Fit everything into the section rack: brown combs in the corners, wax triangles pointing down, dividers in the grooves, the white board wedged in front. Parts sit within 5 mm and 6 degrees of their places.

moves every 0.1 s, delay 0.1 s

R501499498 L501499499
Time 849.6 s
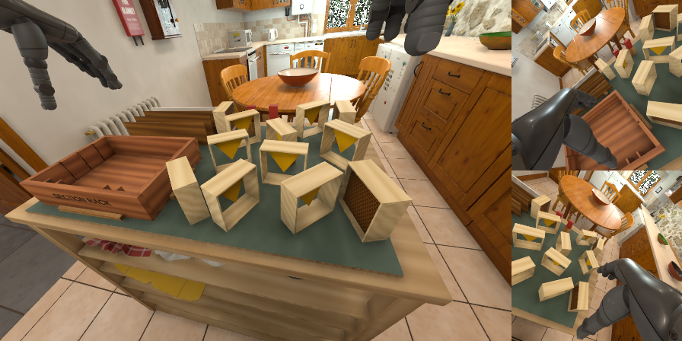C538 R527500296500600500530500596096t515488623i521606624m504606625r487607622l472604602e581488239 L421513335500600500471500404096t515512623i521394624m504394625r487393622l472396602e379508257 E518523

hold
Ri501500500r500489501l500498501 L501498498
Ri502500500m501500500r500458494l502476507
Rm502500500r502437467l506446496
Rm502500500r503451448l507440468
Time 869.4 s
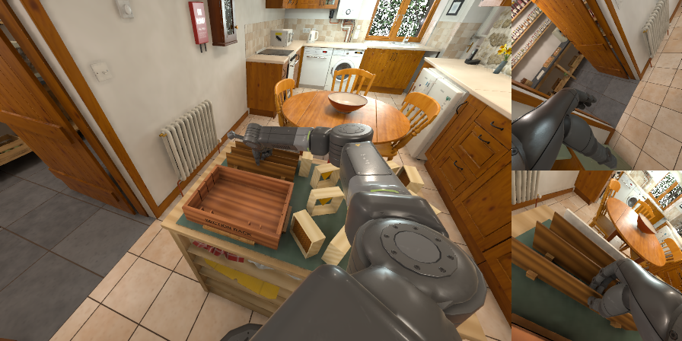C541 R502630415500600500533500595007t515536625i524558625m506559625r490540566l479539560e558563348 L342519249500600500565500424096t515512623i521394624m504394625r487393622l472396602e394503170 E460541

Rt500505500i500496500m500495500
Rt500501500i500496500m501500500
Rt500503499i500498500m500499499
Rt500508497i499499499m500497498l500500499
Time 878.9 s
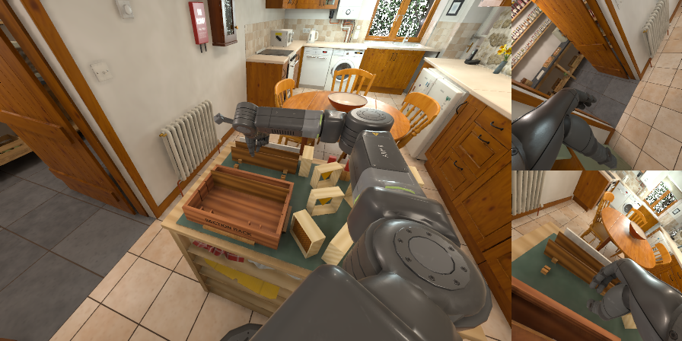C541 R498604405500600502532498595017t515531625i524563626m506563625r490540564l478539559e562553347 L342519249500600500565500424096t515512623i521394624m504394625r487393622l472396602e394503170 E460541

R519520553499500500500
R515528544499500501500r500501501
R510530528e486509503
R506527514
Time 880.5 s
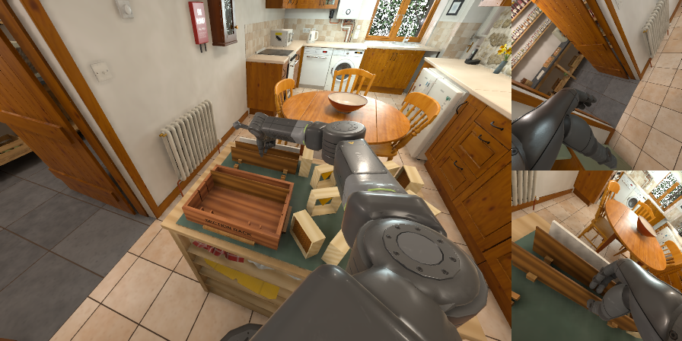C541 R506628428500600500532500595017t515531625i524563626m506563625r490540566l479539559e553563349 L342519249500600500565500424096t515512623i521394624m504394625r487393622l472396602e394503169 E460541

R501507499
R501503499
hold
hold
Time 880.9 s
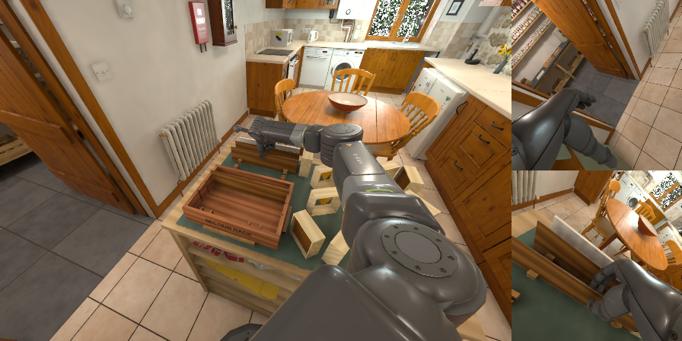C541 R506630428500600500532500595017t515531625i524563626m506563625r490540566l479539559e553564349 L342519249500600500565500424096t515512623i521394624m504394625r487393622l472396602e394503170 E460541

Rt500504500i500496500m500497500
Rt500506500i500494500m500495500
Rt500506500i500494500m500495500
Rt500506500i500494500m500495500
Rt500506500i500494500m500495500
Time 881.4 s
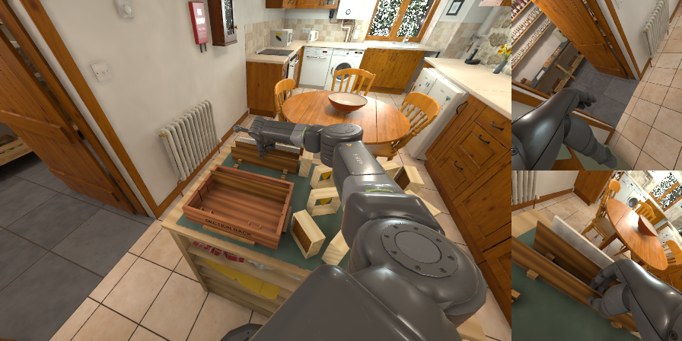C541 R506630428500600500532500595006t515537625i524557626m506558625r490540566l479539559e553564349 L342519249500600500565500424096t515512623i521394624m504394625r487393622l472396602e394503170 E460541

Rt500506500i500494500m500495500
Rt500503499i500497499
Rt501507497i499496498m500498498
Rt501510496i498495497r500500497l500500497
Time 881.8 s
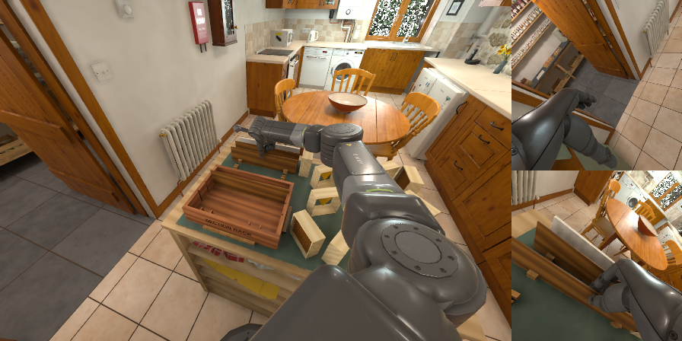C541 R506630428500600500532500595000t515538625i524553626m506554626r490540566l479539559e553563349 L342519249500600500565500424096t515512623i521394624m504394625r487393622l472396602e394503170 E460541

Rt501512496i499498498l501500497
Rt501510497r500500497
Rr500500497l501501498
Rt501508498i500499500l501499500
Rl501499500
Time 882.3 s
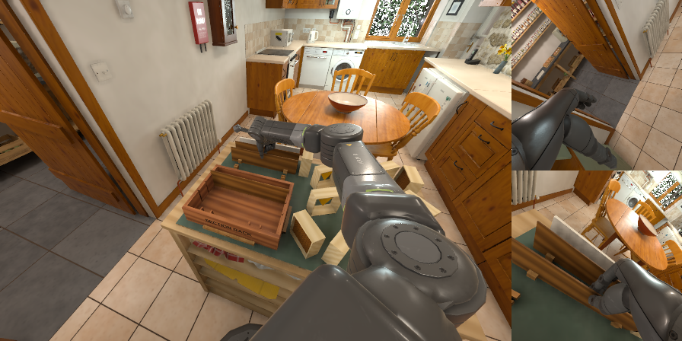C541 R506630428500600500532500595000t515538625i524552626m506553624r491540562l479540556e553563349 L342519249500600500565500424096t515512623i521394624m504394625r487393622l472396602e394503170 E460541

hold
Rt501507498i499497499
hold
hold
hold
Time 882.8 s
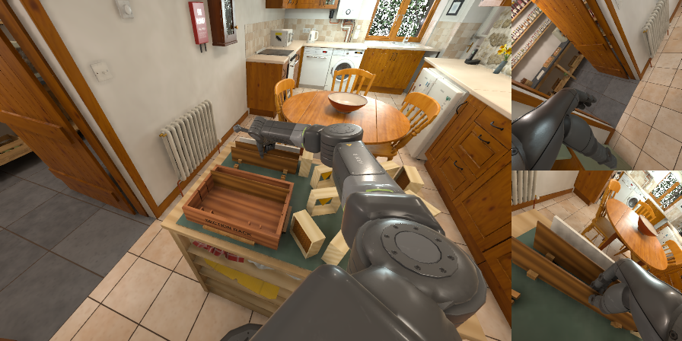C541 R506630428500600500532500595000t515539625i524554627m506554625r491540561l480539556e553563349 L342519249500600500565500424096t515512623i521394624m504394625r487393622l472396602e394503170 E460541

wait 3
R501492500
R500484500
R500477499
R500476498
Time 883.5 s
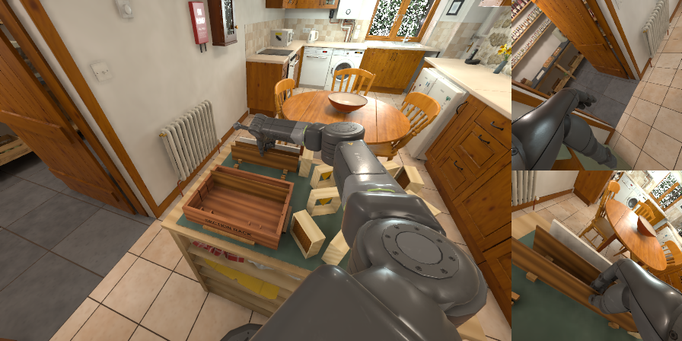C542 R506626428500600500532500595000t515539625i524554627m506554625r491540561l480539556e553563349 L342519249500600500565500424096t515512623i521394624m504394625r487393622l472396602e394503169 E460541

R500482499
hold
R501498499
hold
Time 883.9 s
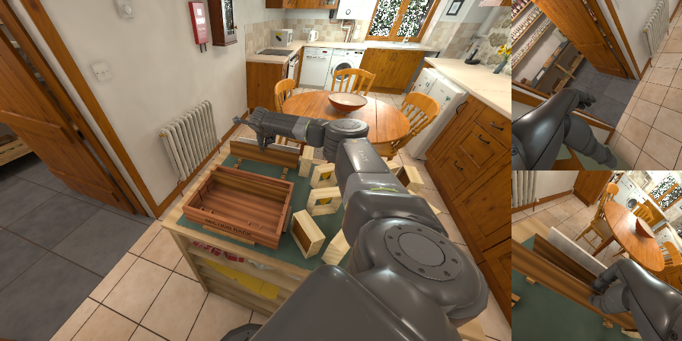C541 R506621428500600500532500595000t515539625i524553627m506555625r491540561l480539556e554560349 L342519249500600500565500424096t515512623i521394624m504394625r487393622l472396602e394503170 E460541

hold
hold
R500490498
R500481497
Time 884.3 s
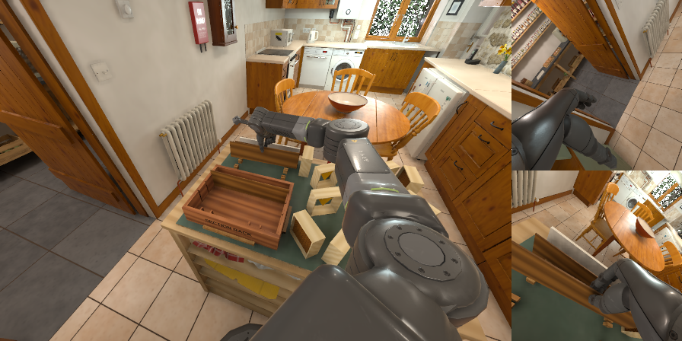C542 R506621428500600500532500595000t515539625i524553627m506555625r491540561l480539556e554560349 L342519249500600500565500424096t515512623i521394624m504394625r487393622l472396602e394503169 E460541

R498470492500501499500e504485500
R495466485
R490461472
R486463460500500499500
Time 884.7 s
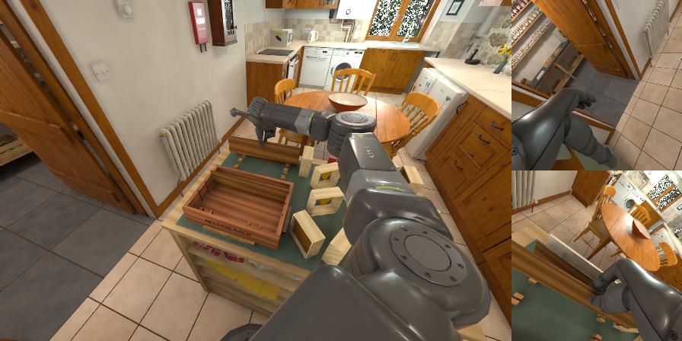C541 R505610424501600500533500594000t515539625i524553627m506555625r491540561l480539556e556556349 L342519249500600500565500424096t515512623i521394624m504394625r487393622l472396602e394503169 E460541

R482467448501501499500
R479474441501501498500
R478482436501501498500e501492500
R477489434500501498500e493493502
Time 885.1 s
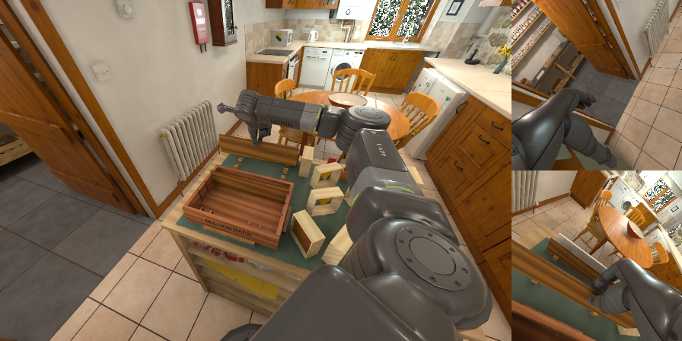C541 R498598404502600502534497594000t515539625i524553627m506555625r491540561l480539556e561552348 L342519249500600500565500424096t515512623i521394624m504394625r487393622l472396602e394503170 E460541

R477498436500501498500e488497503
R478505438500501498500
R481512447500501498500
R485517457
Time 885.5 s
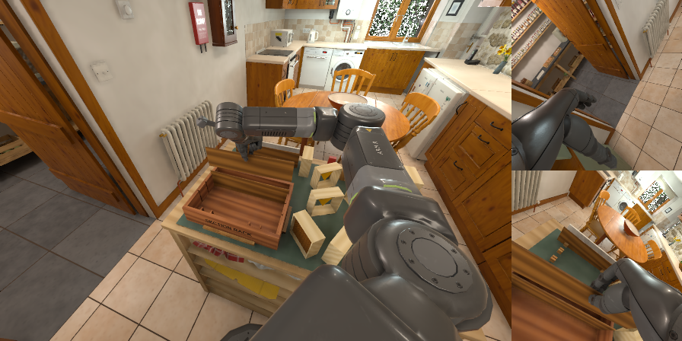C541 R489598379505600503535495593000t515539625i524553627m506555625r491540561l480539556e558551349 L342519249500600500565500424096t515512623i521394624m504394625r487393622l472396602e394503170 E460541

R490521471499501499500
R495520483
R498513493
hold
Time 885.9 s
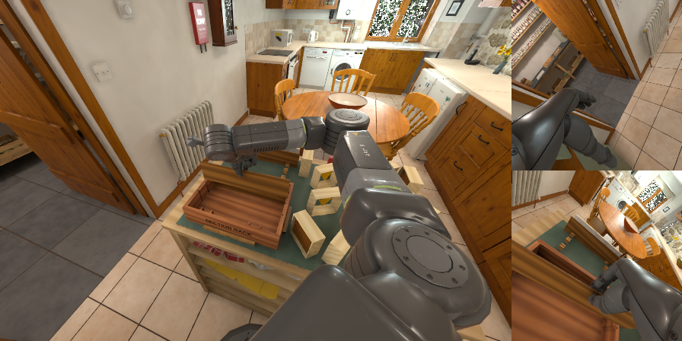C541 R485606368506600503536495593000t515539625i524553627m506555625r491540561l480539556e552555350 L342520249500600500565500424096t515512623i521394624m504394625r487393622l472396602e394503170 E460541

hold
hold
R501503501
R501507502
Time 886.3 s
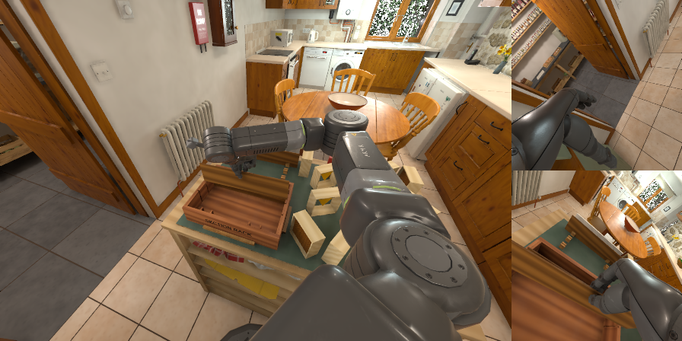C541 R485606368506600503536495593000t515539625i524553627m506555625r491540561l480539556e552555350 L342519249500600500565500424096t515512623i521394624m504394625r487393622l472396602e394503170 E460541

R501508502
R501505501
R500504499
R501504499
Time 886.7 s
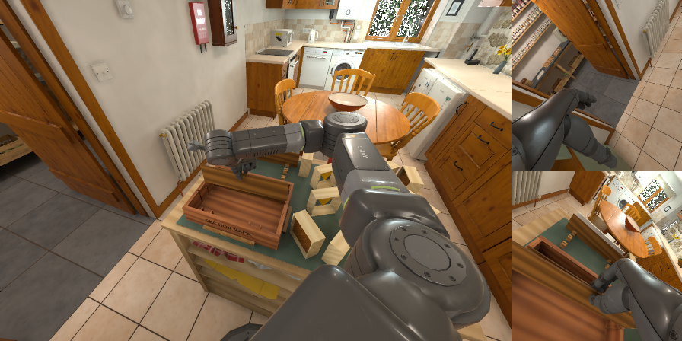C541 R485609369506600503536495593000t515539625i524553627m506555625r491540561l480539556e552557350 L342519249500600500565500424096t515512623i521394624m504394625r487393622l472396602e394503170 E460541

hold
hold
hold
hold
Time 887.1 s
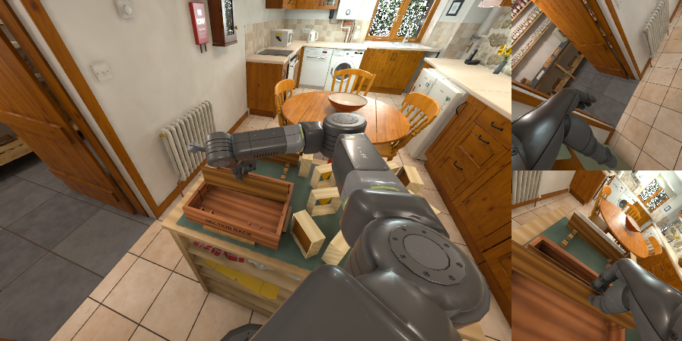C541 R485610369506600503536495593000t515539625i524553627m506555625r491540561l480539556e552557350 L342519249500600500565500424096t515512623i521394624m504394625r487393622l472396602e394503170 E460541

hold
hold
R501500500
hold
hold
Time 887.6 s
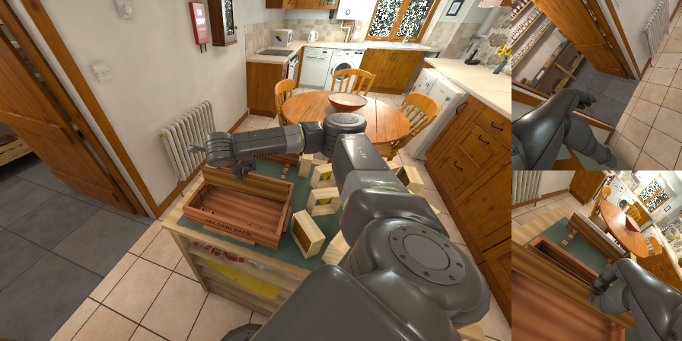C541 R485610369506600503536495593000t515539625i524553627m506555625r491540561l480539556e552557350 L342519249500600500565500424096t515512623i521394624m504394625r487393622l472396602e394503170 E460541

hold
R500502500e497498500
R500505500e497499500
R500506500
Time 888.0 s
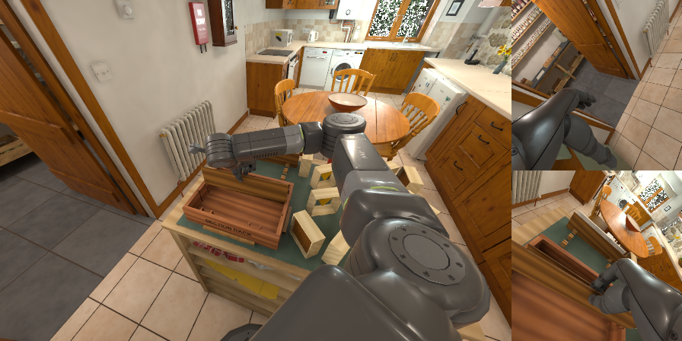C541 R485612369506600503536495593000t515539625i524553627m506555625r491540561l480539556e551557350 L342520249500600500565500424096t515512623i521394624m504394625r487393622l472396602e394503169 E460541

R501506500
R501505500
R501506500
hold
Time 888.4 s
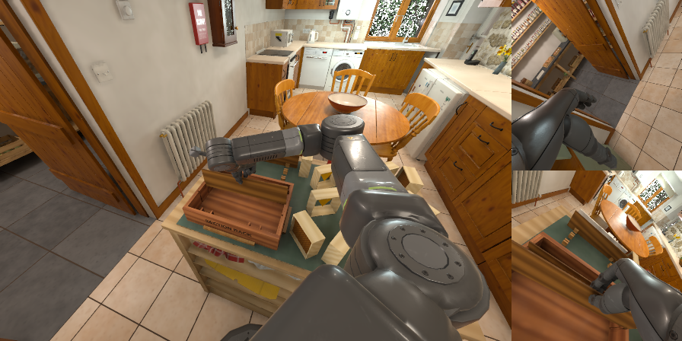C541 R485615369506600503536495593000t515539625i524553627m506555625r491540561l480539556e551559350 L342520249500600500565500424096t515512623i521394624m504394625r487393622l472396602e394503169 E460541

hold
hold
R501503498501501501500
R502507497
R502513498501501501500
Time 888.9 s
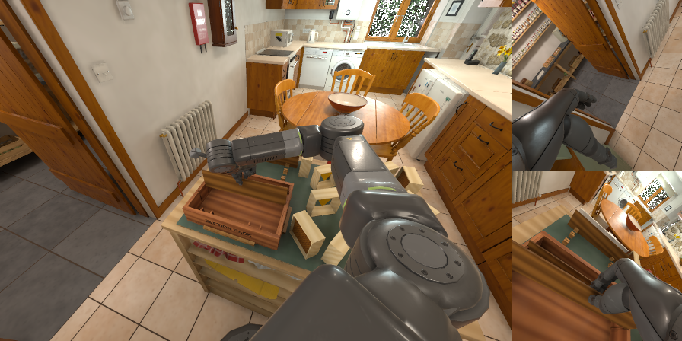C541 R485616369506600503537495593000t515539625i524553627m506555625r491540561l480539556e551559350 L342520249500600500565500424096t515512623i521394624m504394625r487393622l472396602e394503169 E460541

R501516499
R501519499
R500519499501500501500
R501516499
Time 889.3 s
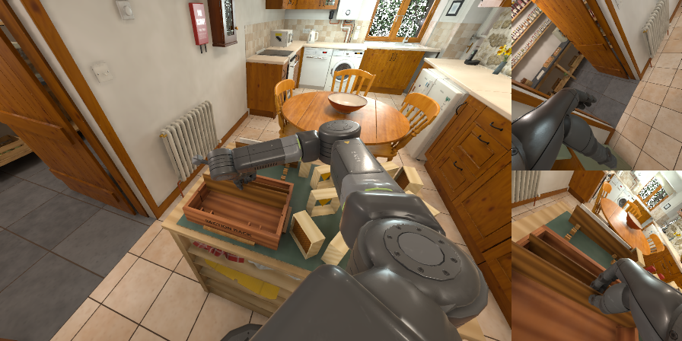C541 R485622369505600504537495593000t515539625i524553627m506555625r491540561l480539556e551562349 L342520249500600500565500424096t515512623i521394624m504394625r487393622l472396602e394503169 E460541

R501512499
R500508499500500500500
R500505500
hold
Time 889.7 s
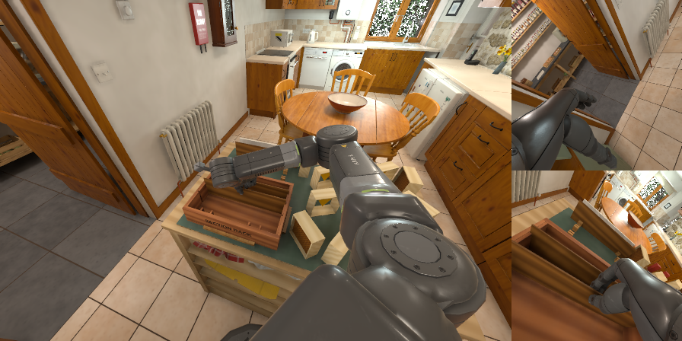C541 R485628369505600505538494592000t514540625i524553627m506555625r491540561l480539556e550565349 L342520249500600500565500424096t515512623i521394624m504394625r487393622l472396602e394503169 E460541

R501500500
hold
hold
Rt501503499i500498499m500499499
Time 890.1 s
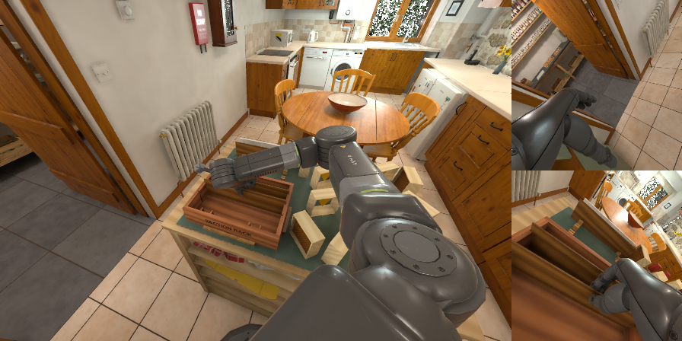C541 R485629369505600505538494592000t514540625i524553627m506555625r491540561l480539556e550565349 L342520249500600500565500424096t515512623i521394624m504394625r487393622l472396602e394503169 E460541

R501500500t499500500i500499500m500499500
Rt500499500i500501500m500501500
R500497500t500499500i499502500m500502500e499494502
R500485499t500498500i500503500m500503500e500490502
R501470500t500497500i500503500m500503500
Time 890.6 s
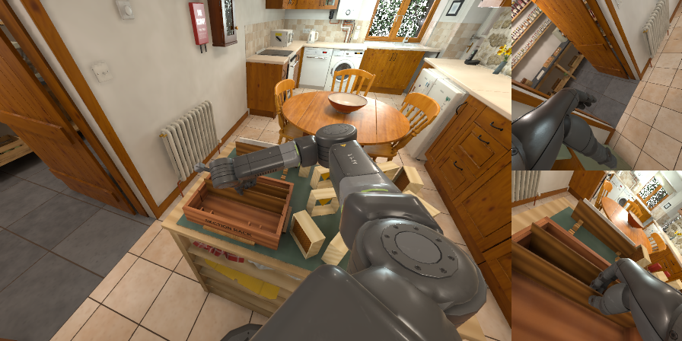C541 R485627369504600505538494592003t514538625i524555627m506556625r491540561l480539556e550563349 L342519249500600500565500424096t515512623i521394624m504394625r487393622l472396602e394502169 E460541

R502452503t501493499i500510499m500508500r500500502l500500501
R504445509t501493499l500500502
R510446525499499500500i500505499m500504500
R517455542t500498500m500500501r499500502l500500502
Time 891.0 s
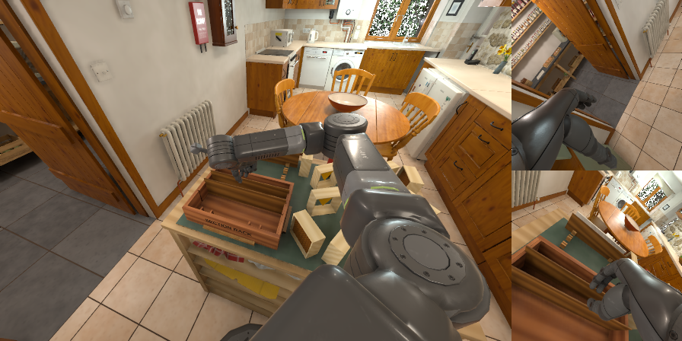C541 R486609371504600505538494593018t515531624i524564626m506564625r491540563l479539557e552557350 L342519249500600500565500424096t515512623i521394624m504394625r487393622l472396602e394503170 E460541

R521468555499499501500m500499500e519483496
R523479561499499502500m500499500r500500502
R524488564499499502500r500500502l500500501 L501499500
R525494565
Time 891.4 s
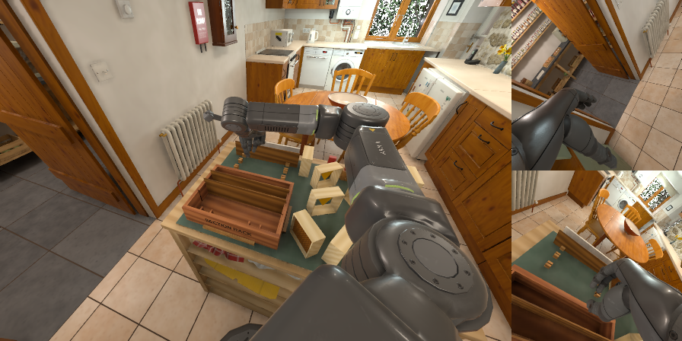C541 R494597393503600502536497593019t515530624i524564625m506563625r490540565l479539559e559550348 L342519249500600500565500424096t515512623i521394624m504394625r487393622l472396602e394503170 E460541

R524502564500499501500
R524508563500499501500
R523516562500499501500e485504504
R522524560500499501500
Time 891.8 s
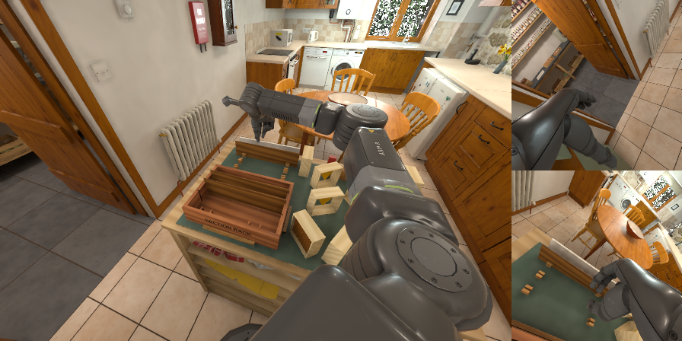C541 R504599422501600500535499594019t515530624i524564625m506563625r490540566l479539560e557552349 L342519249500600500565500424096t515512623i521394624m504394625r487393622l472396602e394503170 E460541

R519533552500499501500
R515540541
R510539526
R505533513
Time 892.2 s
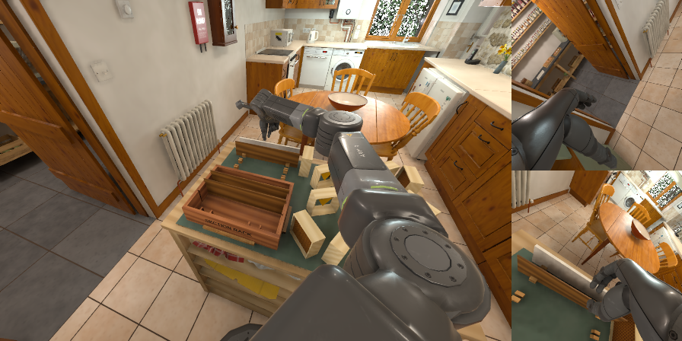C542 R511613439500600499534501594018t515530624i524564625m506563625r490540566l479539560e546558350 L342519249500600500565500424096t515512623i521394624m504394625r487393622l472396602e394503169 E460541

R502519503
R500508499
R500500499
hold
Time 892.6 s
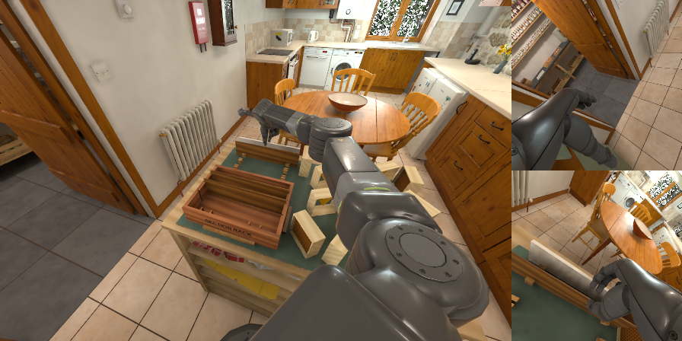C541 R511619440500600500534500594018t515530624i524564625m506563625r490540566l479539560e545560350 L342519249500600500565500424096t515512623i521394624m504394625r487393622l472396602e394503169 E460541

hold
R500505500500499500500
R500512501
R501517501500499500500
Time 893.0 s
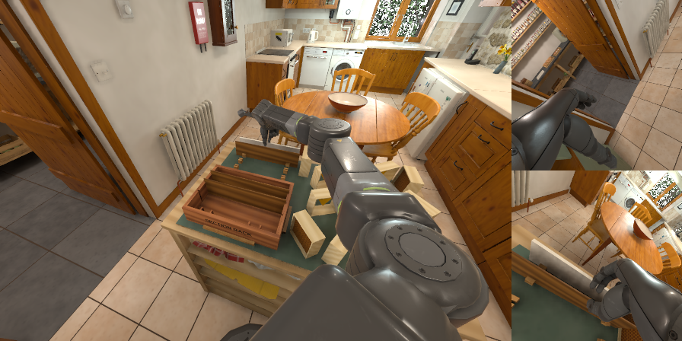C541 R511620440501600500534500594018t515530624i524564625m506563625r490540566l479539560e544561350 L342519249500600500565500424096t515512623i521394624m504394625r487393622l472396602e394503169 E460541

R500517501500499501500
R501516500
R500514499
R501511499
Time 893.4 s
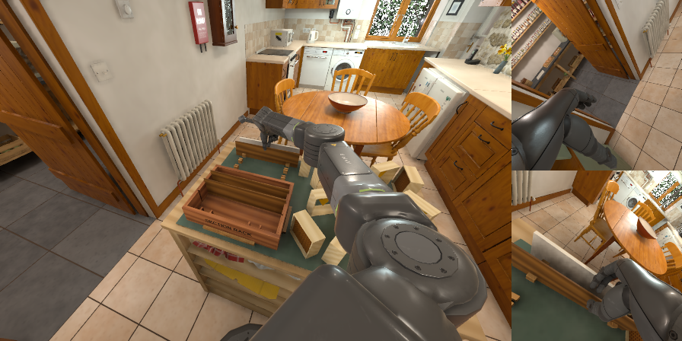C542 R511627441500600500533500595018t515530624i524564625m506563625r490540566l479539560e542564350 L342519249500600500565500424096t515512623i521394624m504394625r487393622l472396602e394503169 E460541

R500507499
hold
hold
hold
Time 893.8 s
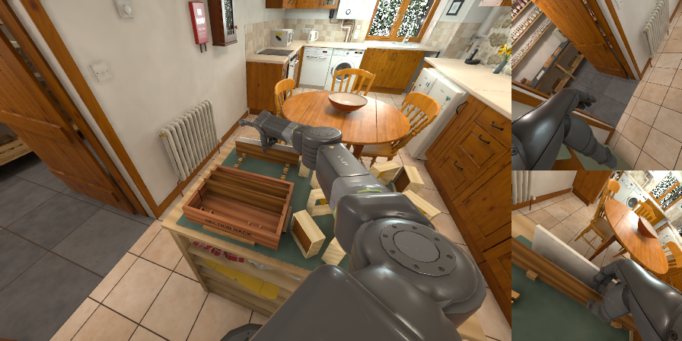C541 R511630441500600500533500595018t515530624i524564625m506563625r490540566l479539560e541566349 L342519249500600500565500424096t515512623i521394624m504394625r487393622l472396602e394503169 E460541

R501499499t500503500i500497500m500498500
Rt500505500i500495500m500495500
Ri500495500
Rt500504500i500495500m500495500
Rt500504500i500495500m500495500
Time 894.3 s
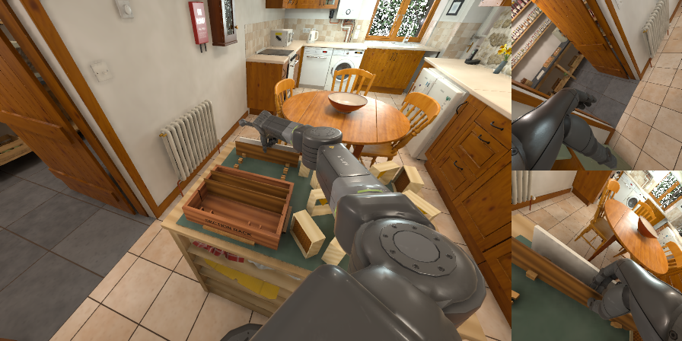C541 R511630441500600500533500595009t515534624i524559625m506558625r490540566l479539560e541566349 L342519249500600500565500424096t515512623i521394624m504394625r487393622l472396602e394503169 E460541

Rt500504500i500495500m500495500
Rt500504500i500494500m500495500
Rt500505500m500496500
Rt500503499i499499499m500499499
